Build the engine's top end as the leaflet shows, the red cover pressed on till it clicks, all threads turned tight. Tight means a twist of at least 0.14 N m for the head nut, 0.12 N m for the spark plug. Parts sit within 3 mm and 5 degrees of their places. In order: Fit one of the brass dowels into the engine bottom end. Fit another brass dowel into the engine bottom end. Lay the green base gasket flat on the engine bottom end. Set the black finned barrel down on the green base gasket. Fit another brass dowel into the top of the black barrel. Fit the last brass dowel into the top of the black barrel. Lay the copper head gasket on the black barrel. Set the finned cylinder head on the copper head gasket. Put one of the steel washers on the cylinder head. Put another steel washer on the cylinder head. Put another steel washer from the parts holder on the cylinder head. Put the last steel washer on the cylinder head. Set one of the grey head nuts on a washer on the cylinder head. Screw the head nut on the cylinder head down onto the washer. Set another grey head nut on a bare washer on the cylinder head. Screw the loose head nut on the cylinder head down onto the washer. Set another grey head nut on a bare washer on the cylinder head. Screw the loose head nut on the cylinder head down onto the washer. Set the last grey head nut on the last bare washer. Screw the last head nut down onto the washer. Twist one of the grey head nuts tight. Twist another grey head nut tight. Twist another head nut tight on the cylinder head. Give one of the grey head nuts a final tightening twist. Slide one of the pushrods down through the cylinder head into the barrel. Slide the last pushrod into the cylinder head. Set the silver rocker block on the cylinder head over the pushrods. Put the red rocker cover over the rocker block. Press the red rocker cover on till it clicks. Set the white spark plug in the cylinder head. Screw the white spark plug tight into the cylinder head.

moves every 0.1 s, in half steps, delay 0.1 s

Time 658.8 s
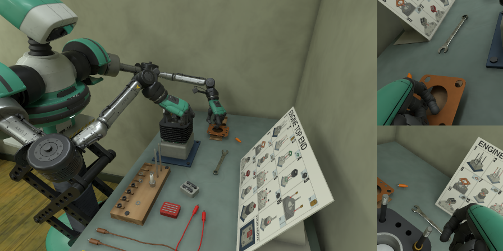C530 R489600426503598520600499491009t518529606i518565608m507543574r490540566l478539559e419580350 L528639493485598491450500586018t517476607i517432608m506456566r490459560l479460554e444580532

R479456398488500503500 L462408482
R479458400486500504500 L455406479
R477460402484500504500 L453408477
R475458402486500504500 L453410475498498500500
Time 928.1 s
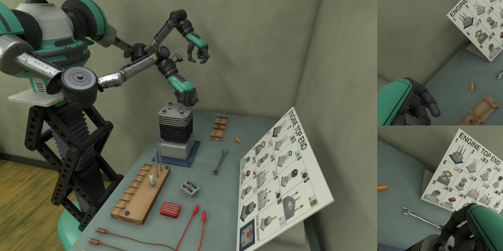C530 R495595452500600499584499446001t516536606i519559609m506545563r490543556l478542551e419554401 L509562502500600500410500544010t518471606i517436608m506457574r490460566l478461559e431562553

R500476500500498500500t500498500i500503500e507484493
R498454496500494500500t500497500i499503500e510476485
R491442487500484500500t501497500m500499504r500498504l500498502e504480463
R483446476500472500500i499501499m500499506r500499503l500499503e496488444
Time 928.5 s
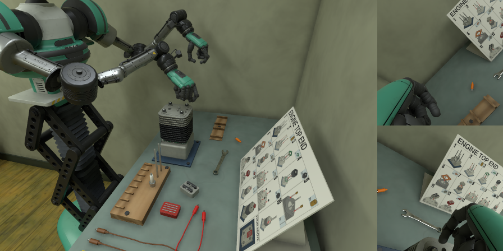C530 R495589451500600499586499449005t516533606i518563609m506544563r490543556l478542551e420551399 L509562502500600500410500544010t518471606i517436608m506457574r490460566l478461559e431562553

R472464469500464500500i500500499m500501507r500498507l501498505e486496431
R468478465500462500500t501499500m500500506r500500504l500499503
R460494468500462502500t501500500m500500505r500500504
R455504471500462502500m500500502r500500502l500500502e461520436
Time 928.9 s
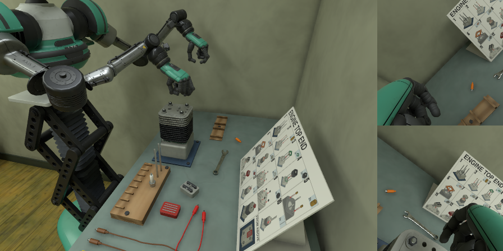C530 R489582445501600499596499472007t517531606i518563608m506544571r490541562l478540556e417550386 L509562502500600500410500544010t518471606i517436608m506457574r490460566l478461559e431562553

R455512473500462502500m500500502r500500502e457522440
R459518474500464500500m500500502r500500502
R465522478500464500500r500500502l501500502
R470522481500464500500r500499501
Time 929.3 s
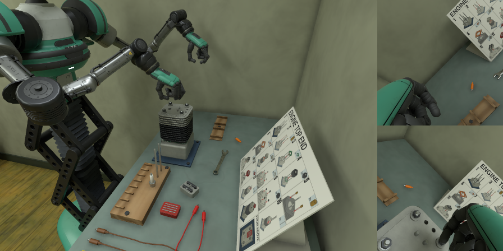C530 R480585440500600499600500499007t517531606i518563608m506543574r490541565l478540558e409553373 L509562502500600500410500544010t518471606i517436608m506457574r490460566l478461559e431562553

R476520483500466500500r500499501
R480518486500472502500l500499501
R487516491500480502500
R491512495500486500500
